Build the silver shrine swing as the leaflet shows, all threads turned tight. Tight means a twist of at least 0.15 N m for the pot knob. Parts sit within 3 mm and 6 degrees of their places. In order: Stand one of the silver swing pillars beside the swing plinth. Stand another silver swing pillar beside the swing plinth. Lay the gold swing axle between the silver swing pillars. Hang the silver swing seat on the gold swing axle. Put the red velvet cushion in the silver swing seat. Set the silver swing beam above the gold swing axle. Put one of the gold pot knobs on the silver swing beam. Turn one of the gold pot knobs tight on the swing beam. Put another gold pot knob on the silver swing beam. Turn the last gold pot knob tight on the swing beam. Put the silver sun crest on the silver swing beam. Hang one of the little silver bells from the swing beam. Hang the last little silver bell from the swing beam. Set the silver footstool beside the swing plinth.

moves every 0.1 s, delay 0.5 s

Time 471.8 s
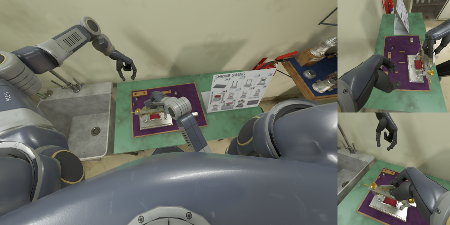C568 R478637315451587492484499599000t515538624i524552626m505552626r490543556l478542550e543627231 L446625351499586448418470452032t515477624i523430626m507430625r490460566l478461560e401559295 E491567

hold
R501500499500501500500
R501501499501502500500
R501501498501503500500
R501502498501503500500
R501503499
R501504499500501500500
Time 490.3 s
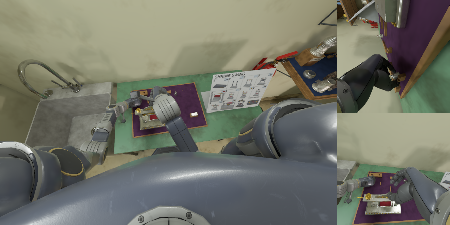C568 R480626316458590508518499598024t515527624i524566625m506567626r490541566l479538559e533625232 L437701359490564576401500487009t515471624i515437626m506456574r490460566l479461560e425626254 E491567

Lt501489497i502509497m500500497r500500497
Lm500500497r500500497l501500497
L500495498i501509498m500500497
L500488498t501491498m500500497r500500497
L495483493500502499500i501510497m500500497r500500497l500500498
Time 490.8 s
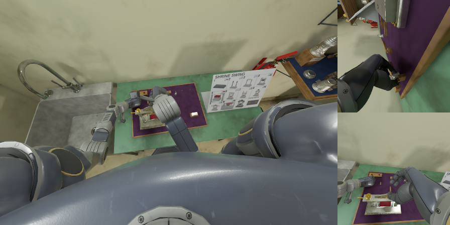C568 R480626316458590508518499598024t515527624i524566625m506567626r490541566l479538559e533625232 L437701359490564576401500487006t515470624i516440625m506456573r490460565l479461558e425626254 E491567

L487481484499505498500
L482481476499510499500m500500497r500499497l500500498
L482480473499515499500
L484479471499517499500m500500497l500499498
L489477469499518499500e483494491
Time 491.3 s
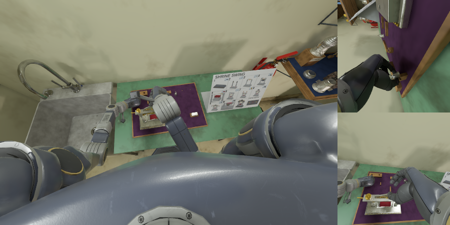C568 R480626316458590508518500598024t515527624i524566625m506567626r490541566l479538559e533625232 L437697358490564576401500487006t515469624i515440626m506456568r490460561l480461555e424626251 E491567

L493476469499518499500m500499498r499499499
L497475468500519499500
L502473468501519499500m500499499r499499499l500499500
L506472468501519500500
L509471467501519501500
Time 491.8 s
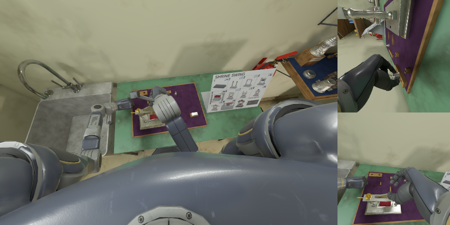C568 R480626316458590508518499598024t515527624i524566625m506567626r490541566l479538559e533625232 L429687344510565575401502511006t515469624i516440626m506456565r491459557l479460552e418625243 E491567

L512470467501518500500e495498488
L516470467501518500500
L518470468501518501500
L518474473501515501500e494496489
L518481480501511500500e488493490
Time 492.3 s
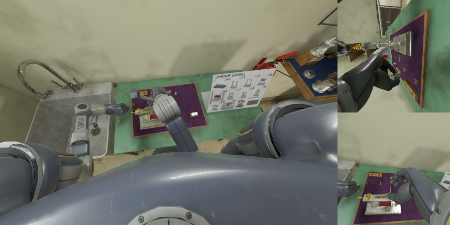C568 R480626316458590508518499598024t515527624i524566625m506567626r490541566l479538559e533625232 L429673327535564568410502544007t515469624i516440626m506455563r490458556l478459551e415624237 E491567

L516488488500508500500e489494494
L513494495e493496498
L510498499e497498499
L507500499
L505500500
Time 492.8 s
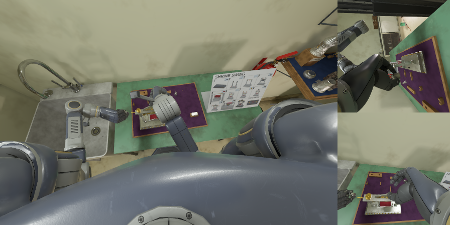C568 R480625316458590508518499598024t515527624i524566625m506567626r490541566l479538559e533625232 L438658310552564556427500569007t515469624i516440626m506455563r490458556l478459551e413622230 E491567

hold
L502499499
hold
hold
L501499499501502500500
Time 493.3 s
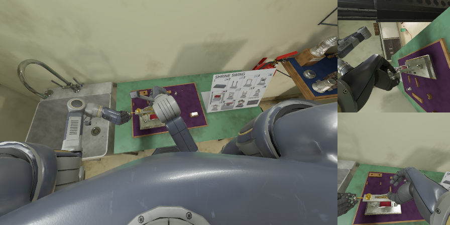C568 R480625316458590508518500598024t515527624i524566625m506567626r490541566l479538559e533625232 L443656308555564553431500572007t515469624i516440626m506455563r490458556l478459551e412621229 E491567

L501499500501504499500
L502499500501504499500
L504499500501504499500
L508499500501503500500
L512500500
L513501500
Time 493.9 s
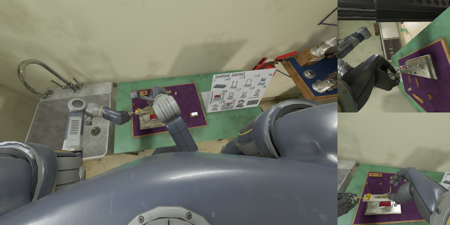C568 R480625316458590508518499598024t515527624i524566625m506567626r490541566l479538559e533625232 L444656308557564552432500574007t515469624i516440626m506455563r490458556l478459551e411621230 E491567

L511501500
L507501500
L504501500
L503500500
hold
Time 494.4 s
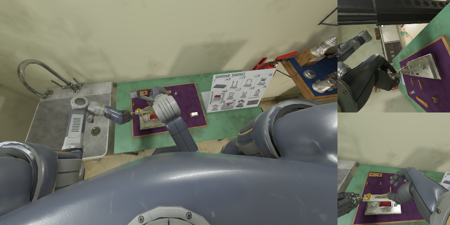C568 R480625316458590508518499598024t515527624i524566625m506567626r490541566l479538559e533625232 L447656309560562550436499577007t515469624i516440626m506455563r490458556l478459551e412621231 E491567

hold
L501500499i501508498r500499499l500499500
L502501499499501501500t501493498i500506498m500501501r500499500
Lt501494499i500505499m500501502r500500501l500500501
L501501500t501495499m500501503r500501503l501501502
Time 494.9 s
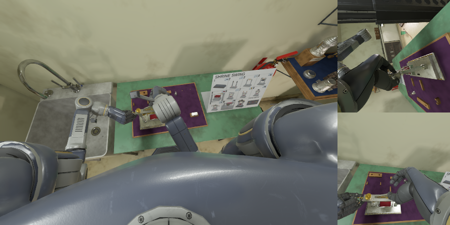C568 R480625316458590508518499598024t515527624i524566625m506567626r490541566l479538559e533625232 L450656309560562550436499577007t515469624i516440626m506455563r490458556l478459551e412622232 E491567

L501502500500500501500i501505499m500501503r500501503l501501503
L501502499t501496499i501505499m500500504r500501503l501501503
Lt500496499r500501503
Lt500497499i500504499m500500503l500501502
hold
Lm500500502r500500501
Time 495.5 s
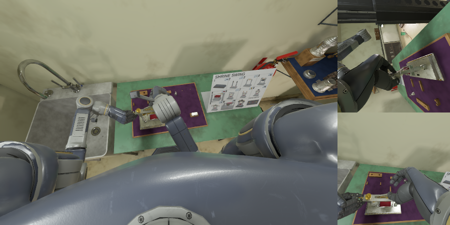C568 R480625316458590508518499598024t515527624i524566625m506567626r490541566l479538559e533625232 L450657310559564549437499577006t516469624i515439626m507456566r490458559l478459553e412622233 E491567

Lt501497500i501503499m500500501
Lt500499500i500501500m500500499
Lt500501500i500499500m500500499r500500499
Lt500502500i499498500
Lt500504500i499497500
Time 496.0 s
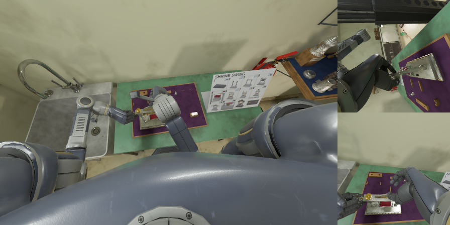C568 R480625316458590508518499598024t515527624i524566625m506567626r490541566l479538559e533625232 L450658310559564549437499577007t515470624i515439626m507456570r490459562l478460556e412622233 E491567

Lt500504500i499495500
Lt501506500i500491500m500500502r500500502l500500501
Lt500504500i500493499l500500502
Li500496499l501501502
Lm499500502r500500502l501500502
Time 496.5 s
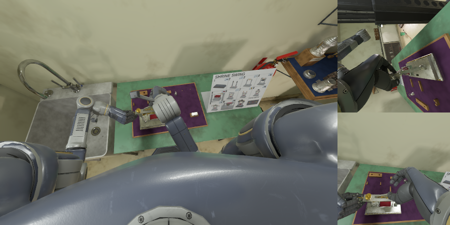C568 R480625316458590508518499598024t515527624i524566625m506567626r490541566l479538559e533625232 L450658310559564549437499577010t515472625i515437626m507456569r490459561l478460556e412622233 E491567

Lm499500502r500500502
Lm500500502r500500502l500500501
Lm500500502l500500501
Lr500501501
hold
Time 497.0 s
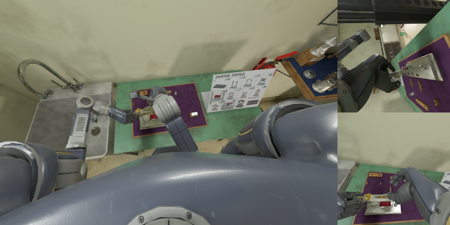C568 R480625316458590508518499598024t515527624i524566625m506567626r490541566l479538559e533625232 L450658310559564549437499577019t515477625i515429625m506456572r490459565l479461559e412622233 E491567

hold
Rt500499501i500502501m500499499
Rt500491502i499512503m500492494
Rt500477502i497526502m499479476
Rt500467499i496533499m500478460
Rt500469497i493528496m500486459
Ri494516496m501497476
Rm501499490
Rm500500495
hold
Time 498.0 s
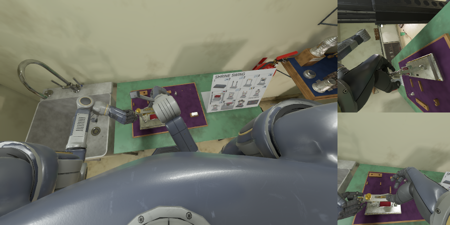C568 R480625316458590508518499598046t515507626i521590628m505546603r490541566l479538559e533625232 L450658310559564549437499577019t515477625i515429625m506457574r490460566l478461559e412622233 E491567

R504500501t500508501i499492501m500501497 L498497497
R509501506501499501500t500511502i500488502 L494492493
R517505514502496502500t500514501i500488501 L490486491499499501500e490494493
R524508521502494502500t500512500i500487500 L488481491497497501500e483488492
R527512528503492502500t500510500i500488500 L490479496493494500500e483488496
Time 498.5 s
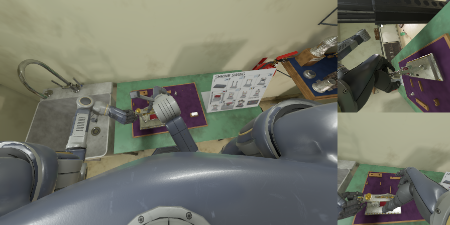C568 R480625316458590508518499598071t515488623i515606624m506543575r490541566l479538559e533625232 L450658310559564549437499577019t515477625i515429625m506457574r490460566l478461559e412622233 E491567

R527518534504491503500t500511500i500488500 L495479503490491500500
R524523537504490503500t500513500i500488500 L499478509488488500500
R519528537503489503500i500488500 L501477511488487500500
R515533536502489502500t500509500i500495500 L503478512487488501500
R512537533502490501500t500503500i500495500 L506477514487488502500
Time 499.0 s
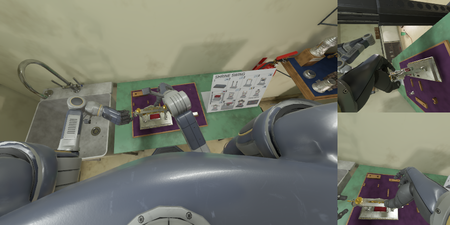C567 R489629326455589507510497599045t515505625i515587625m506543574r490541566l479538559e544630240 L444650306556567548433503574019t515477625i515429625m506457574r490460566l478461559e406618229 E491567

R511540531501491500500t500502499i500495499r500500499l500501500e531499529 L509477515487487502500
R512542529500492499500t500501500i500498500r500499500e535496533 L511477516488487501500
R515542527499492498500t500503500i500497500e533493533 L512477516488487501500e488489520
R516542525499493498500t501510499i501492499m500500498r500500498l500500498e528490533 L514477517487487502500e490489523
R519542524498494498500t500502500i500498500m500501500r500500499l501500500 L516478517487488502500e495491527
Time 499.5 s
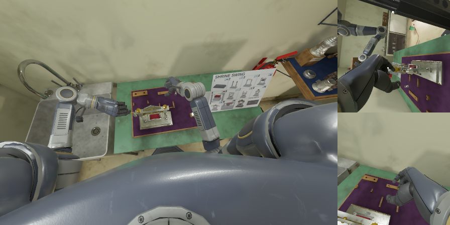C568 R498646346451587502489492599024t515519625i515574625m506543574r490541566l479538559e556631251 L444638313544579542418517554019t515477625i515429625m506457574r490460566l478461559e402615235 E491567

R522541523498494497500i500502500m500500501r500501500l500500501 L517479518488488502500
R524538522498494497500i499505501r500500501l500500501 L519481519488487502500
R525534520498495497500 L520481519487487502500
R523528516498497497500 L521482518487487502500
R518521512499498498500 L522483518488487502500
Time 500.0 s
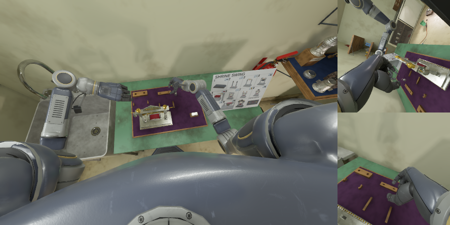C568 R506668362454588493475494597014t516526624i516566625m506543573r490540565l479539558e572627270 L450626322532590530407524528019t515477625i515429625m506457574r490460566l478461559e396610247 E491567

R513514507500498498500 L523485517488487501500e500482531
R509509504 L523486517488487501500
R506505502499499499500 L523488516488487501500
R504503501 L523490516487487501500
R502501500 L524492515487488501500
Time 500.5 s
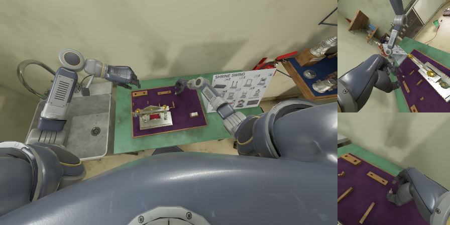C568 R518686372459590486466499594020t515522624i515571626m506543575r490540566l479539559e576620285 L461616332523596514403523498019t515477625i515429625m506457574r490460566l478461559e394601264 E491567

L524494515488488501500
L523496513488487501500
L523497511487487500500e513488520
L522499510487488500500e513489518
L520502509488489500500e513492515
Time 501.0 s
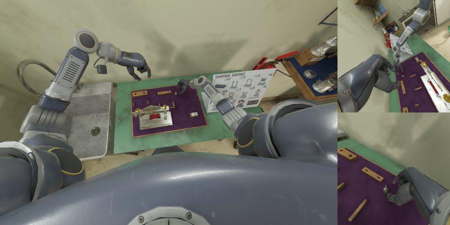C568 R522689374460591485465500594020t515522624i515571626m506543575r490540566l479539559e575619288 L474610341520598494406517470019t515477625i515429625m506457574r490460566l478461559e398592280 E491567

L516504506490490499500
L512503504492492499500
L508502502494494500500
L505501501497496500500
L503501500498498500500
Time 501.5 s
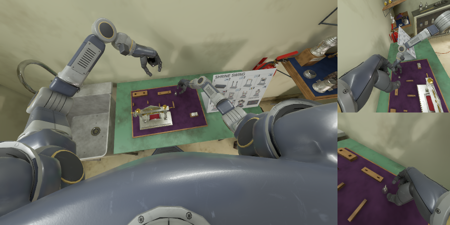C568 R522689374460591485465500594020t515522624i515571626m506543575r490540566l479539559e575619288 L486610348522594475416505446019t515477625i515429625m506457574r490460566l478461559e405586291 E491567

L502501499
hold
L500499498500499499500
L500499498
L500499499500500500500
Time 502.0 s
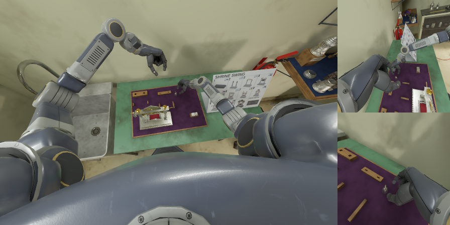C568 R521689374460591485465500594020t515522624i515571626m506543575r490540566l479539559e575619288 L491611350526591467422500437019t515477625i515429625m506457574r490460566l478461559e408585294 E491567

hold
hold
hold
L499500498
R499499498 L498500498
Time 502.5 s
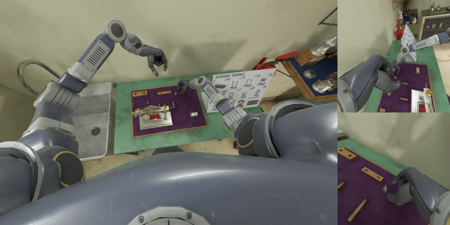C568 R522689374460591485465500594020t515522624i515571626m506543575r490540566l479539559e575619288 L491611350527591467422500437019t515477625i515429625m506457574r490460566l478461559e409586293 E491567

L498500498
hold
hold
hold
R499499500501497500500
R497499501501495500500
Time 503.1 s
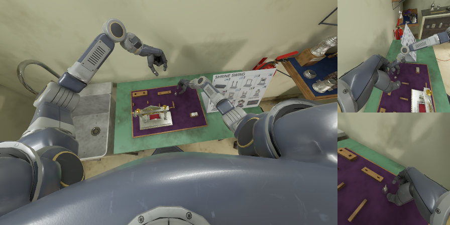C568 R521689374460591485465500594020t515522624i515571626m506543575r490540566l479539559e575619288 L491611350527591467422500437019t515477625i515429625m506457574r490460566l478461559e408586293 E491567

R495505500500496500500
R493513497500497500500
R492517495
R492517495
R493514495
R495511496
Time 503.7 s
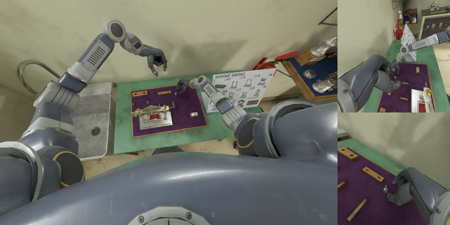C568 R520689375461591484460500592020t515522624i515571626m506543575r490540566l479539559e574618290 L491611350527591467422500437019t515477625i515429625m506457574r490460566l478461559e408586293 E491567

R497507497
R498503498
hold
hold
R500499499
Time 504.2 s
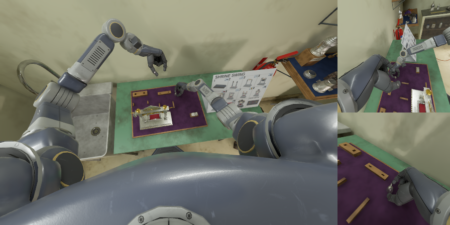C568 R517698373461591483459500591020t515522624i515571626m506543575r490540566l479539559e568619292 L491611350527591467422500437019t515477625i515429625m506457574r490460566l478461559e408586293 E491567

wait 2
R500499498t500505500i500495500
Rt500506500i500494500
Ri500494500
Rt499505500i500494500
Rt499504500i500494500
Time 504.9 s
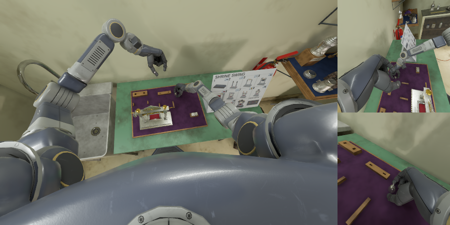C568 R516700373461591483459500591020t515522624i515571626m506543575r490540566l479539559e567618293 L491611350527591467422500437019t515477625i515429625m506457574r490460566l478461559e408586293 E491567

Rt500504500i501493500
Rt500505500i501493500
Rt500502499i501497499
Rt500507498i501494498m500500498r500500499l500500499
Rt500511497i501491496m500500497r500500497l501500497
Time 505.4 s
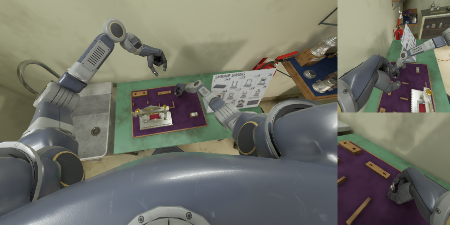C568 R516700373461591483459500591010t515528625i515563626m506543575r490540566l479539559e567619292 L491611350527591467422500437019t515477625i515429625m506457574r490460566l478461559e408586293 E491567

hold
Ri501491497m500500497r500500497
Rm500500497r500500497l501500498
Rm500500497l500500498
Rm500500497r500500497l500500498e493503498
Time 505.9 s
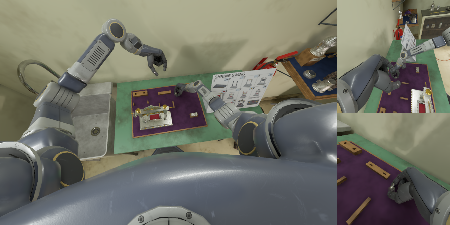C568 R516700373461591483459500591007t515529625i516559626m506544573r490540565l479539558e567619292 L491611350527591467422500437019t515477625i515429625m506457574r490460566l478461559e408586293 E491567

Rm500500497r500500497l500500498
Re490504497
Rt501510497m500500497r500501497l500501498e487504497
Re488503498
R499497498
R500490498500501500500m500501497r499501499l500501499
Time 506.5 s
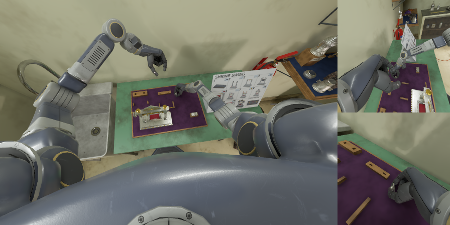C568 R516700373461591483459500591007t515530625i516559625m506544568r490540560l479539555e566619291 L491611350527591467422500437019t515477625i515429625m506457574r490460566l478461559e408586293 E491567

R501483494500502499500
R502477484498504497500t501509498i501492498r499501499l500501499e504512473
R501471475496507496500t501507498i501493498m500500501r500501500
R501466468496509495500t501508498i501492498
R501464464496510494500t502509498i502491497
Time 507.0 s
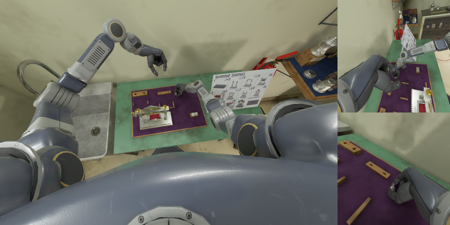C568 R516699372462591483459500591006t515530624i516559626m507544565r491541557l479540552e562622288 L491611350527591467422500437019t515477625i515429625m506457574r490460566l478461559e408586293 E491567

R500464462497510495500i502490497r500501500
R499464462498510496500m500500499
R499465461499509497500r500501499
R497466460501508498500i501491497
R495468458502507500500
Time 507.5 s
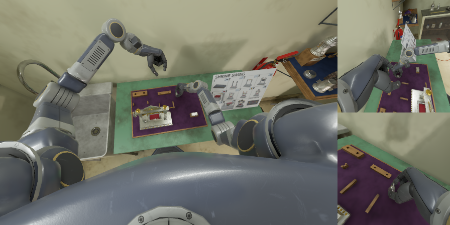C568 R517684361466592483471507595007t515530624i515560626m507545564r490542557l478542551e561629267 L491611349527591467422500437019t515477625i515429625m506457574r490460566l478461559e408586293 E491567

R495470457504507502500
R495476457505506505500
R495482461505505506500
R495489469503505506500
R494496478502503505500
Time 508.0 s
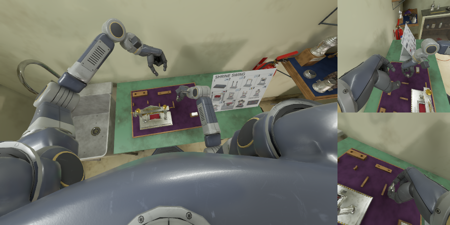C568 R517665340468594489490508599007t516530624i516560626m507545563r490543556l478542551e549630242 L491611350527591467422500437019t515477625i515429625m506457574r490460566l478461559e409586294 E491567

R493500489501501503500e501492486
R493501496e506499497
R494501498e504501501
R496500498
hold
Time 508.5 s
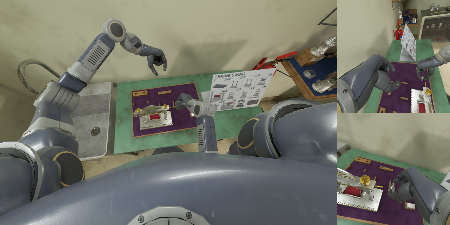C568 R514655321459591501501500600007t516530624i516559626m507545563r490543556l478542551e536619217 L491611350527591467422500437019t515477625i515429625m506457574r490460566l478461559e409586294 E491567

hold
hold
hold
hold
hold
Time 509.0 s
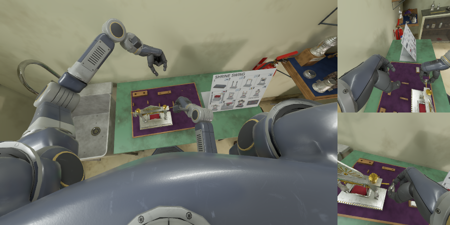C568 R511655319458591501502500600007t516530624i516559626m507545563r490543556l478542551e538619215 L491611350527591467422500437019t515477625i515429625m506457574r490460566l478461559e409586294 E491567

R501500500
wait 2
R501500500501498501500
R501499500501497502500
R501499501501496502500
R500500501501496502500
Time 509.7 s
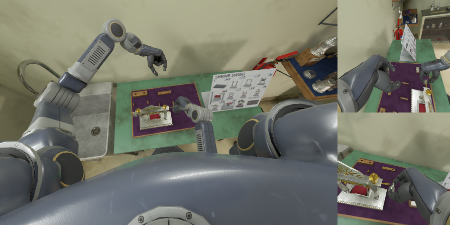C568 R511655319458591501502500600007t516530624i516559626m507545563r490543556l478542551e538619215 L491611350527591467422500437019t515477625i515429625m506457574r490460566l478461559e409586294 E491567

R494500499501497501500
R490500498501498501500
R489501497
R490502497
R493502498
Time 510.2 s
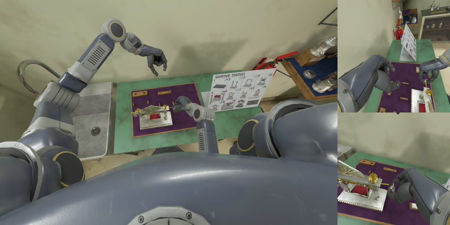C568 R511655320455589500496498600007t516530624i516559626m507545563r490543556l478542551e540620217 L491611350527591467422500437019t515477625i515429625m506457574r490460566l478461559e409586294 E491567

R496500498
R499500499
hold
hold
hold
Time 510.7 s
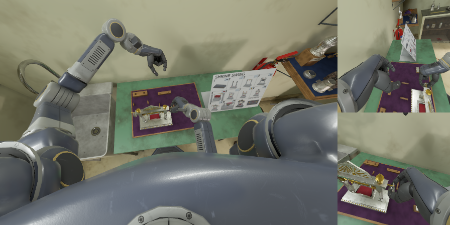C568 R505656319454589500494497600007t516530624i516559626m507545563r490543556l478542551e540620216 L491611350527591467422500437019t515477625i515429625m506457574r490460566l478461559e409586294 E491567

R501499499500499500500t501508498i501493498
Rt501507498i500494498m500500501r500499501l500500501
R500500499500498500500t501506499i500495499m500500502r500499502l501499502
R500500498t501505499i500496499m500499503r500499503l501499503
R500500498500498500500t501504499m500499504r500499503
R500501498m500499504r500499503l500499502
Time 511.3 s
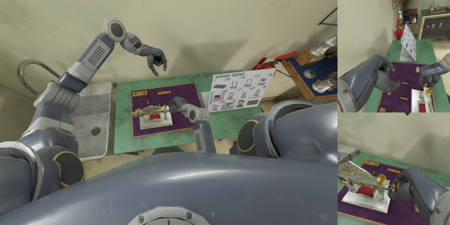C568 R505656319454589499494497600007t516530624i516559626m507545563r490543556l478542551e540620216 L491611350527591467422500437019t515477625i515429625m506457574r490460566l478461559e409586294 E491567

R500502499t500503499l500499502
R500502499i501496499m500500502r500500502
Rm500500502l501500502
Rr500500502
hold
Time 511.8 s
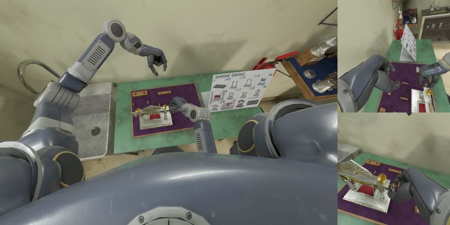C568 R505657319455589498491497600007t516530624i515560626m507544567r490541560l479540554e541621217 L491611350527591467422500437019t515477625i515429625m506457574r490460566l478461559e409586294 E491567

hold
Rt500502500i500498500
Rt501500500i499500500r500500499
Rt500498500i500501500
Rt500497500i500503500
Rt500496500i500504500
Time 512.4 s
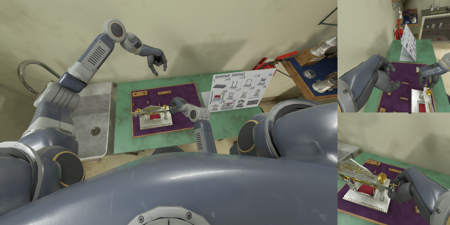C568 R505657319455589498491497600007t516530624i516560626m507543570r490541563l479540557e541621217 L491611350527591467422500437019t515477625i515429625m506457574r490460566l478461559e409586294 E491567

Rt500493500i500510500m500500501r500500501
Rt499496500m500500502r500500502l500500502
Rt499498500i500506499
Ri499501499m499500502r500500502
Rm499500502l500499501
Rr500499501
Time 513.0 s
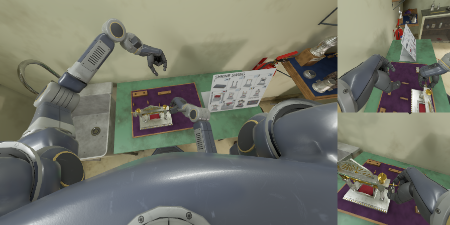C568 R505657319455589498491497600013t516526625i516564626m507543570r490541562l479540557e541621217 L491611350527591467422500437019t515477625i515429625m506457574r490460566l478461559e409586294 E491567

Rr500499501
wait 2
R502500498t500506500i500495500
R503500498
R502500498t500506500
Rt499505500i500495500
Rt499505500i500495500
